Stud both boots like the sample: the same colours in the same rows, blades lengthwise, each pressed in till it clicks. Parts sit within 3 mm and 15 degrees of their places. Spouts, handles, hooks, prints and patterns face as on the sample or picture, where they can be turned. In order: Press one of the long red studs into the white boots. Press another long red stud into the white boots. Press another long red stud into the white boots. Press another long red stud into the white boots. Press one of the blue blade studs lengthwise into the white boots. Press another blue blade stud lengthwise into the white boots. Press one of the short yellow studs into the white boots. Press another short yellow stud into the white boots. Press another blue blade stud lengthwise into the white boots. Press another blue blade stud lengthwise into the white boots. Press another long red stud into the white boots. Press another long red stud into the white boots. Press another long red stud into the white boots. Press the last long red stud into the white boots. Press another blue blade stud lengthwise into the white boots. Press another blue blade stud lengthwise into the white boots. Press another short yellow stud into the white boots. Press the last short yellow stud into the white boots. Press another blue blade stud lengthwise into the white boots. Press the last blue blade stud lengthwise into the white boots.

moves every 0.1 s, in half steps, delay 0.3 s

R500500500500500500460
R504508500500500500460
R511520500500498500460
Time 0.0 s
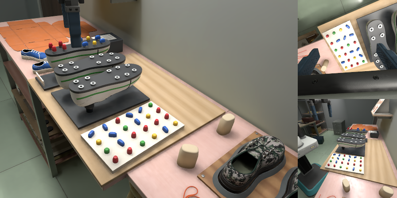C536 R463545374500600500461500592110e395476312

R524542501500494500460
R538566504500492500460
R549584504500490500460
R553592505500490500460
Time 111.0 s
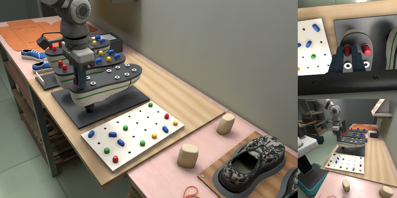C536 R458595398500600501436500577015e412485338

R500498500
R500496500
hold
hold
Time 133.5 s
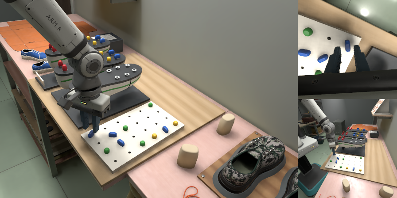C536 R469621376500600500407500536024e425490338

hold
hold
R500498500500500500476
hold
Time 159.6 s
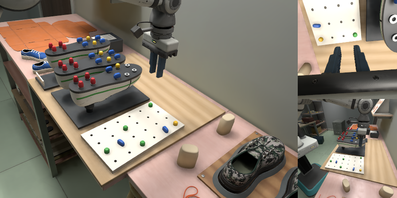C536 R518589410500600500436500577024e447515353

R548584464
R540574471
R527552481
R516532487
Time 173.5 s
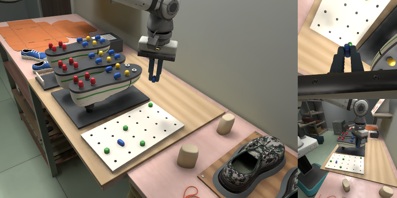C536 R514588408500600500402500520011e444510351

R454494568500540500500
R454500568500540500500
R453504566500538500500
R459510559502536499500
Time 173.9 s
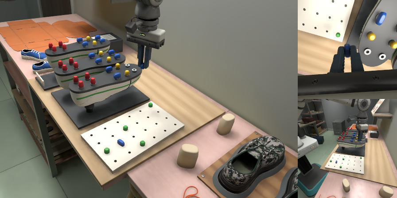C536 R505585421500600500411500546011e440511357

R465512553502532499500
R475514536501522502500
R487512520501514502500
R494508507
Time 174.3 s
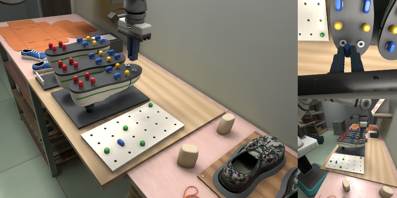C536 R495585435500600500428501569011e436515364

hold
hold
hold
R500512500
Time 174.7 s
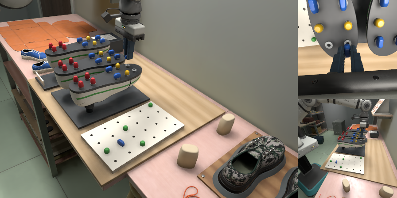C536 R492588440500600500436500577011e435518368

R500524500
R500526500
R500518500
R500514500
R500514500
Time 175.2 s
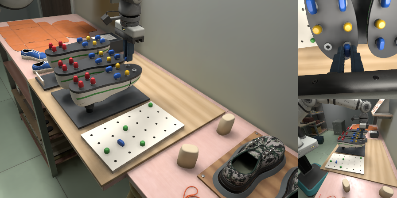C536 R492590440500600500436500577011e436518368

R500518500
R500520500
R500528500
R500538500
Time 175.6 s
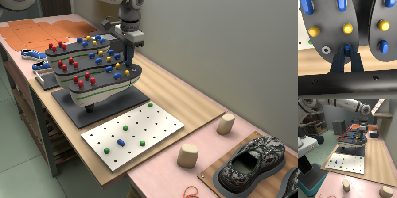C536 R492594440500600500436500577011e436519368

R500546500
R500554500
R500556500
R500552500
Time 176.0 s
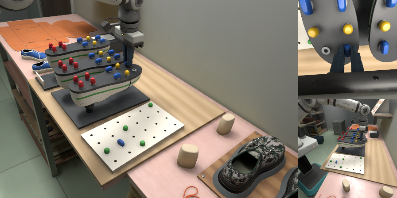C536 R492594440501600501436499577011e436519368

R500536500
R500518500
R500506500
R500498500
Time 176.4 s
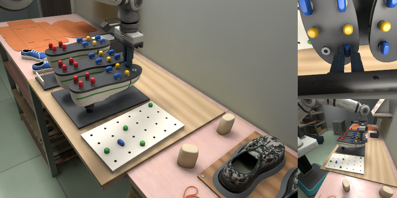C536 R492595440501600502436499577011e436519368

R500496500
hold
hold
R500496500498500501513
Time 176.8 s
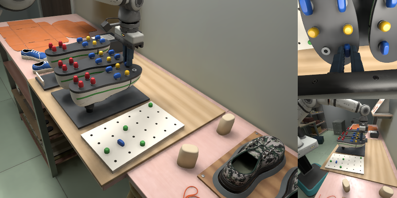C536 R492595440500600501436499577011e436519368

hold
R500496500500500500500
hold
hold
hold
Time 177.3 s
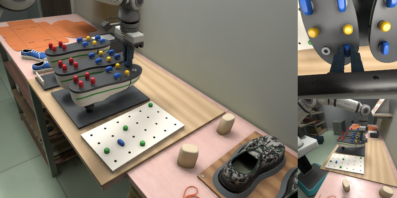C536 R492595440500600500436500577011e436519368

R500492500
R500480500
R500458494500508500500
R499436487500520500500
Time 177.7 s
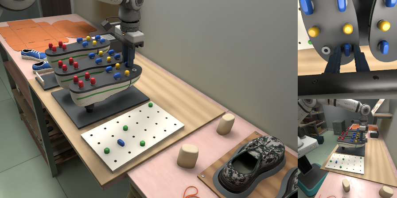C536 R492594440500600500436500577024e436519368

R501424470500530500500
R502428450500536500500
R500448429500538500500
R500470414500538500500
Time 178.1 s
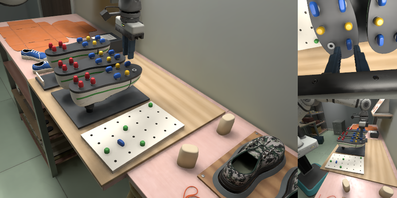C536 R492584438500600500443500583024e435516367

R500494408498538501500
R500512408498538501500
R501526411500538500500
R502536413500538500500
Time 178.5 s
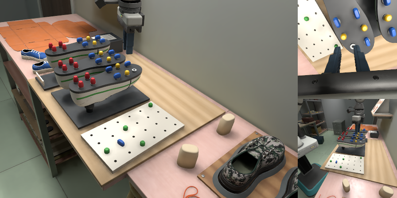C536 R492575423500600501468499595024e432504356

R501544416498538501500
R499552421498538501500
R500556425500538500500
R500560429500538500500
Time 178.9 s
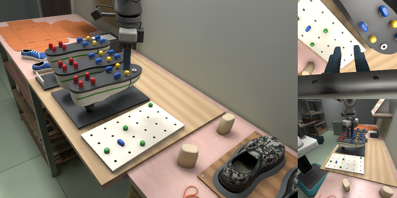C536 R492581404500600501495499600024e429495345

R500564431500538500500
R500568435497538499500
R501570437497538499500
R500572440500538500500
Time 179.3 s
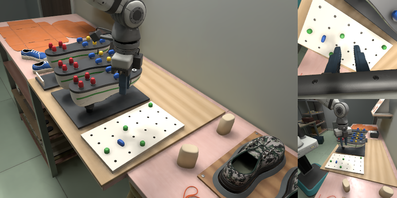C536 R493593389500600501523500597024e429492338

R499570444500536500500
R498566451500534500500
R500554463500526500500
R501536476500518500500
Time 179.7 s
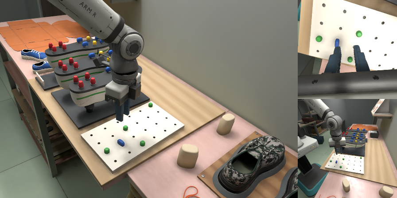C536 R493608376500600500548500587024e432493335

R501518487499510498500
R498508494
hold
hold
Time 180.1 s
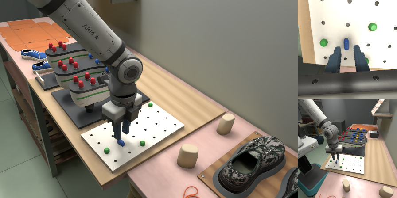C536 R493618369500600500563500578024e436495335

hold
R501520502
R501538502
R500538500
R498522501
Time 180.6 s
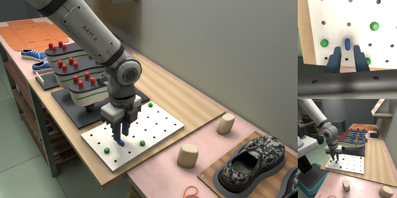C536 R493619369500600500563500577024e437495335

R498508501
hold
hold
R499498498500500500476
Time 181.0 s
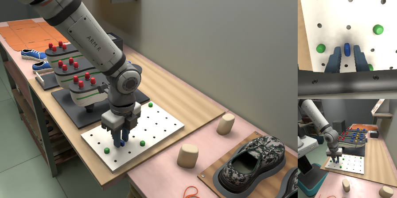C536 R493625369500600500563500577024e440498337

hold
R500500500
hold
hold
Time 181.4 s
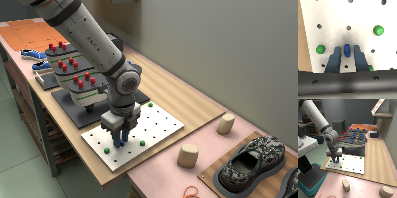C536 R493625369500600500563500577021e440499337

hold
R500492500
R500478500500496500500
R501456502500488500500
R501434504500476500500
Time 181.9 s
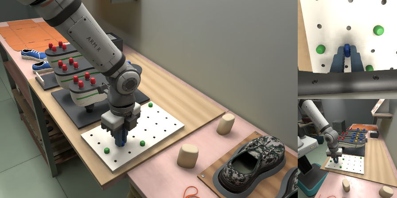C536 R493625369500600500563500577011e440499337

R501422508501468502500
R501418513501464502500
R502418521500464500500
R502420527500462500500
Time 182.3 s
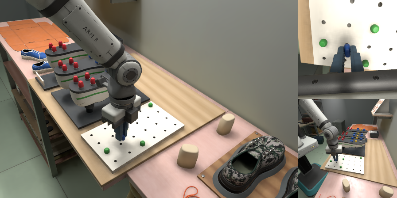C536 R493617370500600500556500583011e436495334

R504426537500462500500
R506432547500462500500
R505442556498464501500
R506450564500464500500
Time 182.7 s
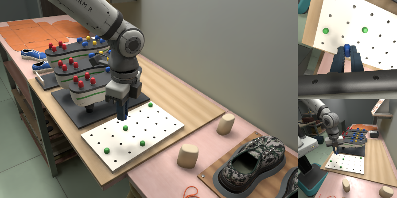C536 R493600374500600500533500595011e429490332

R507462572500462500500
R508472579501462502500
R508482581501464502500
R509492582502464499500
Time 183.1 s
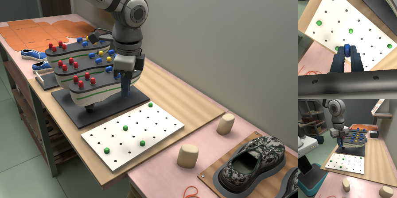C536 R494587385500600500506500600011e427490335

R507500583502462499500
R507506583500462500500
R507510583500462500500
R507514581500464500500
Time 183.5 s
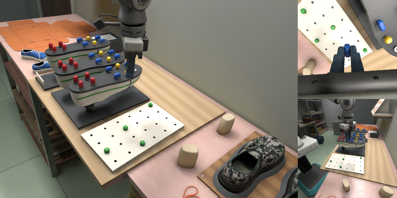C536 R496583401500600500479500598011e430496343

R507516577502466499500
R507518571502468499500
R505514556502474499500
R503508540500482500500
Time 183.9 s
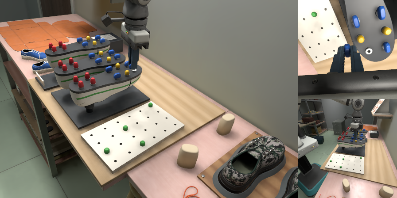C536 R497585419500600499454500589011e435505354

R502502521500490500500
hold
hold
hold
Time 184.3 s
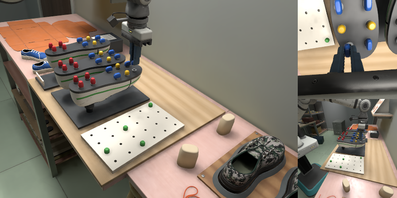C536 R498588431500600500438500578011e438514363

R500500500
R500502500
R500514500
R500524500
R500526500
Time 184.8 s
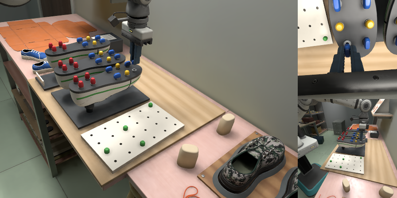C536 R498588432500600500436500577011e438515363

R499520498
R499514498
R500514500
R500518500
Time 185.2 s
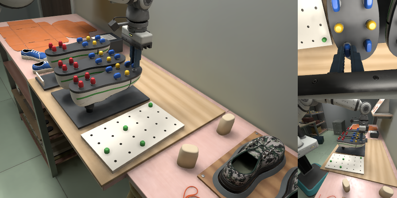C536 R498592432500600500436500577011e438516364

R500520500
R500530500
R500540500
R500548500
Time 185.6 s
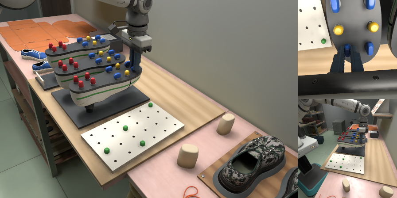C536 R498594432500600500436500577011e439517364

R500556500
R500558500
R500554500
R500538500
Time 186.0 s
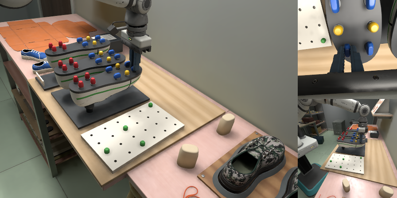C536 R498594432501600501436500577011e439516364

R500522500
R500510500
R500500500
R500498500
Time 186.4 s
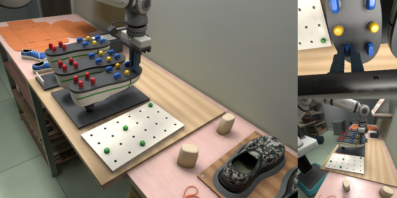C536 R498594432501600501436500577011e438516364

hold
hold
R500498500500500500513
hold
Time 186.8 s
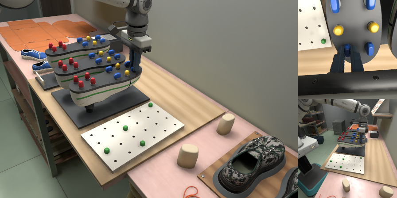C536 R498594432500600500436500577011e438516364

hold
hold
R500494500
R500480500
R495456498500500500540
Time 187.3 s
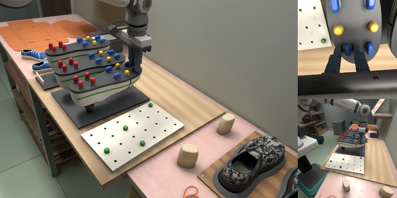C536 R498594432501600500436500577024e438516364

R486430493500500500540
R471412488500500500540
R457408483500500500540
R447418480498500501540
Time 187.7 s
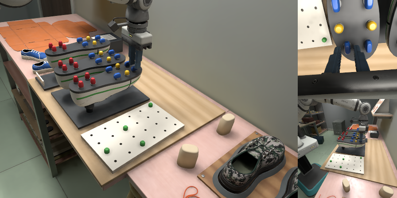C536 R498590432500600500436500577024e438515363

R444432477499500503540
R451450481501500502540
R465468484500500500540
R481484490500500500533
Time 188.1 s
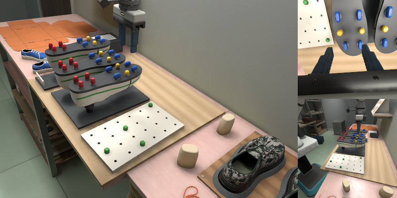C536 R490572428501600500436500577059e431505358

R493494499
hold
hold
hold
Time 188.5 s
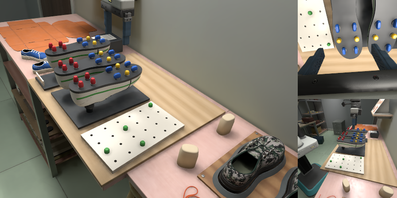C536 R482564425500600500436500577099e425498353

hold
hold
hold
hold
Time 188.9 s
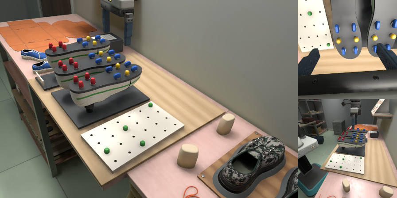C536 R482564425500600500436500577110e425498353

hold
hold
hold
hold
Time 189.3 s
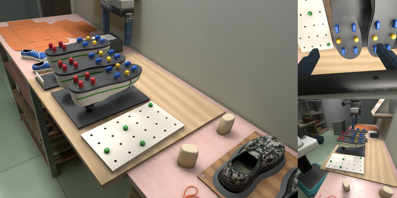C536 R482564425500600500436500577110e425498353

hold
hold
hold
hold
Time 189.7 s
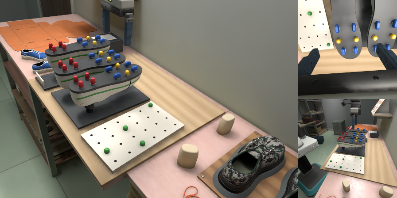C536 R482564425500600500436500577110e425498353

done
